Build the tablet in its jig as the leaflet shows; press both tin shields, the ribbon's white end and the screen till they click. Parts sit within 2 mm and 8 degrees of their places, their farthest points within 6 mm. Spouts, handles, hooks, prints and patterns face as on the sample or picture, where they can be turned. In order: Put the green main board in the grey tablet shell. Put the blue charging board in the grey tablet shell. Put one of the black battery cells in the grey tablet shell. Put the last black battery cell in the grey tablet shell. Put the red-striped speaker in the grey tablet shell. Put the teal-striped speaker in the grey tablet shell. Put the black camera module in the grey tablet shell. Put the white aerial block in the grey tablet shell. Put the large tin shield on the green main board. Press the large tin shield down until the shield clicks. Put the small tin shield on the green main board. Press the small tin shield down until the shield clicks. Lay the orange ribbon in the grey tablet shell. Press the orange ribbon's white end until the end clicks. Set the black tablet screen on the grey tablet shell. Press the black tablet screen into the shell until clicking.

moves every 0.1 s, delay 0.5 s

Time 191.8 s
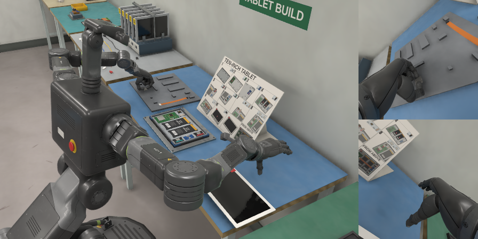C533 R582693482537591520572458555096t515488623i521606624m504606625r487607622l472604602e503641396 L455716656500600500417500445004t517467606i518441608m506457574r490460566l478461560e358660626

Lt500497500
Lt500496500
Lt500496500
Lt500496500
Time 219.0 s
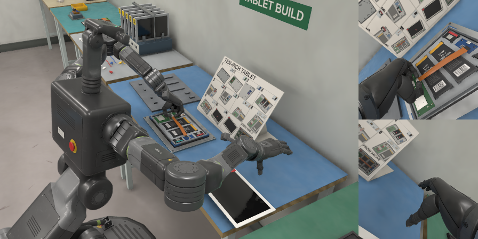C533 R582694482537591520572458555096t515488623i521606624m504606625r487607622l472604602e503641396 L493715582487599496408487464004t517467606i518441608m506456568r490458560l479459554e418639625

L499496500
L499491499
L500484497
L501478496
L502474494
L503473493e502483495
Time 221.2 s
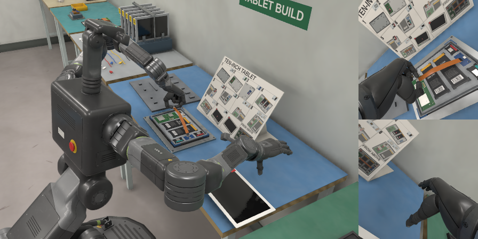C533 R582694482537591520572458555096t515488623i521606624m504606625r487607622l472604602e503641396 L495700579487599495411487457004t517467606i518441608m506456568r490458560l479459554e420631622

L498507502500498500500
L498506502
L498507502500499500500
L498507502
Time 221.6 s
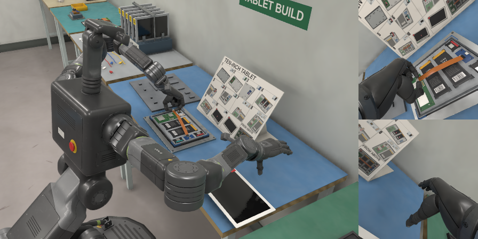C533 R582694482537591520572458555096t515488623i521606624m504606625r487607622l472604602e503641396 L494705581487599495411487457004t517467606i518441608m506456568r490458560l479459554e419634623

L498508502t501500500r500501501l500500501e501501500
L498509501
L498510501500501499500
L498510501
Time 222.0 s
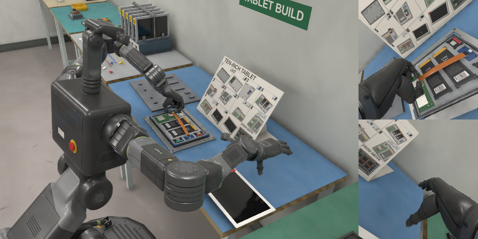C533 R582694482537591520572458555096t515488623i521606624m504606625r487607622l472604602e503641396 L493708581487599495411486456004t517467606i518441608m506456568r490458560l479459554e420635624

L498508502
L498505501500500500500
hold
L499499500
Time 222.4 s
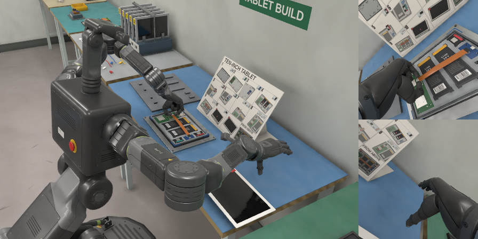C533 R582694482537591520572458555096t515488623i521606624m504606625r487607622l472604602e503641396 L493712582487599495412486455004t518467607i518441608m506456568r490459561l478460555e420637624

hold
hold
L499499501500501500500
hold
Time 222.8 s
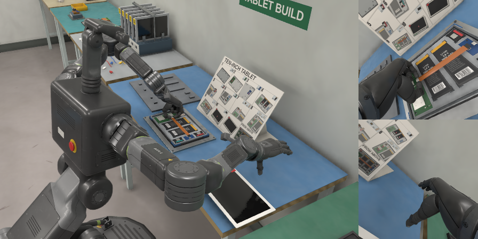C533 R582694482537591520572458555096t515488623i521606624m504606625r487607622l472604602e503641396 L493716583488599495411487456004t518467607i518441608m506456568r490459561l478460555e420639625

L498499501500502500500
L498499501500502500500t500499499i501503499
Lr500499499
Lt500498499l501500499
Lm500500499
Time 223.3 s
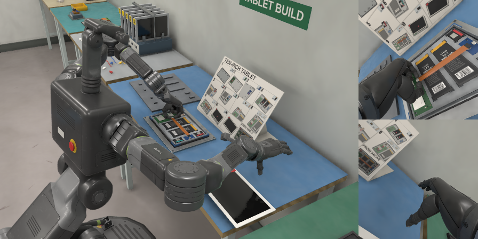C533 R582694482537591520572458555096t515488623i521606624m504606625r487607622l472604602e503641396 L493716583487599495411487457004t518467607i518441608m506456568r490459561l478460555e420639625

hold
hold
L499500500t500498498r500500499
L499500500500498500500m500500499
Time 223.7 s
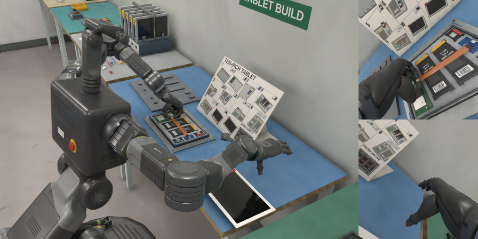C533 R582694482537591520572458555096t515488623i521606624m504606625r487607622l472604602e503641396 L493716583487599495410487458004t518467607i519441608m506456568r490458560l478460555e419639625

Lt500497498i500504498l500500499
L499499500500498500500
L499500500
L499500500500499500500
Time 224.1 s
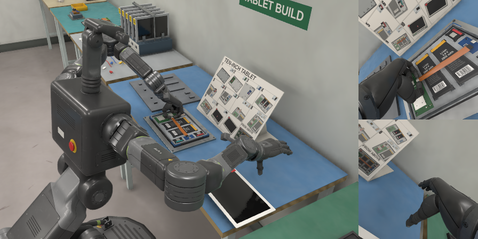C533 R582694482537591520572458555096t515488623i521606624m504606625r487607622l472604602e503641396 L493716583487599495410487458004t518467607i519441608m507456567r490458560l479460554e419639625

hold
hold
Lt500498499i500503499
Lt500499500i500501500
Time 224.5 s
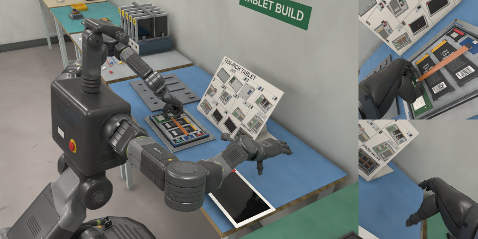C533 R582694482537591520572458555096t515488623i521606624m504606625r487607622l472604602e503641396 L493716583487599495411486456004t518467606i518442608m507456566r490458559l479460553e420639625

Lt500501500i500499500
Lt500502500
Lt500502500i500498500
Lt500503501i499497500
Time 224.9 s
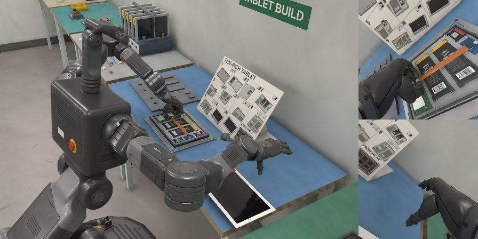C533 R582694482537591520572458555096t515488623i521606624m504606625r487607622l472604602e503641396 L493716583487599495412486456004t517467606i518441608m507456566r490458559l479460553e420639625

Lt500504501i499496500
Lt500502500i499496500m500500502r500500501l500500501
Lt500500499i500497500
hold
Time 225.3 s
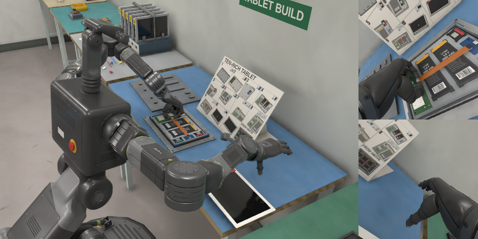C533 R582694482537591520572458555096t515488623i521606624m504606625r487607622l472604602e503641396 L493716583487599495411486456006t517469607i518440608m507456566r490458559l479460553e420639625

hold
L499497500
L499494500
L499492500m500501501r500500502l500500501
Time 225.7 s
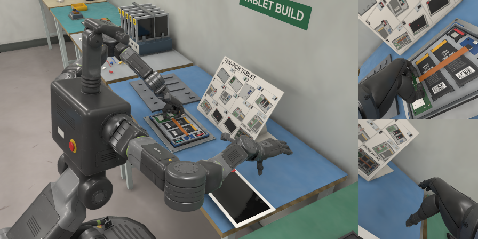C533 R582694482537591520572458555096t515488623i521606624m504606625r487607622l472604602e503641396 L493716583487599495411486456011t517471607i518435608m507456568r490458560l478460554e420639625

L498493500m500501504l500500502
Lm500500505r499500503l500500503
L499498500m500500504l500500502
Lr500500502l500500502
Li500501500m500500501r500500502
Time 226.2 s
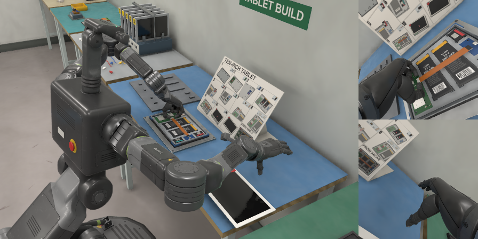C533 R582694482537591520572458555096t515488623i521606624m504606625r487607622l472604602e503641396 L493715583487599495411486456011t517471607i518435608m507456568r490458560l478460554e420638625

hold
L497499501501500496500t500495500i500505500m500500501r500501502l501501502
L495500503504500489500i500505500
L494502503505500487500i500505500
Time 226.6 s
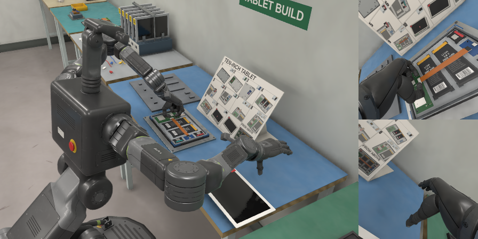C533 R582694482537591520572458555096t515488623i521606624m504606625r487607622l472604602e503641396 L493714583487599495411486456010t517471606i518435608m507457573r490458564l478460558e420638625

L496503501t500498500i501506500e497504502
L498504500i501506500
L499504500t500498500i501506500
L499502500t500497500i500506499
Lt500497500i500504499
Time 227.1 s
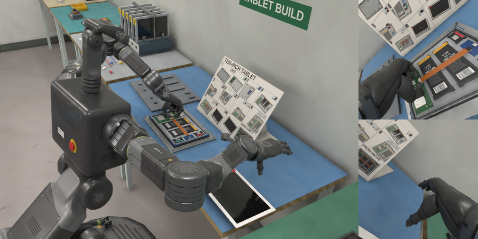C533 R582694482537591520572458555096t515488623i521606624m504606625r487607622l472604602e503641396 L492714584496600498411496455004t517467606i518439608m507457574r490459566l479461559e416640626

Lt500497500
Lt500497500
L499500501t500496500
L499501501t500500499
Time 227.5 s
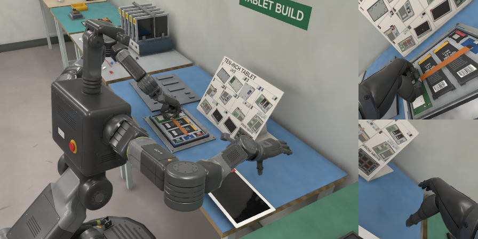C533 R582694482537591520572458555096t515488623i521606624m504606625r487607622l472604602e503641397 L492716584500600500411500455000t517465607i519446608m507457574r490459566l479461560e417640626

L499503501t501498499i501502499m500500499l500500499
L499506501t501496497i501505497m500500497r500500497l500500497
L499508500t501494497i501505497
L499511500m500500497r500500497l501500497
L499513501m500500497r500500497l501499498
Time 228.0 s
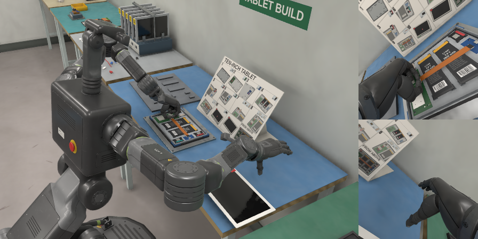C533 R582694482537591520572458555096t515488623i521606624m504606625r487607622l472604602e503641397 L492716584500600500411500455000t517461607i519448608m507457574r490459566l479461560e417640626

L498514501m500500497l501499498
Lm500500497r500500497l500500498
Li500504500m500500497r500500497l500500498
hold
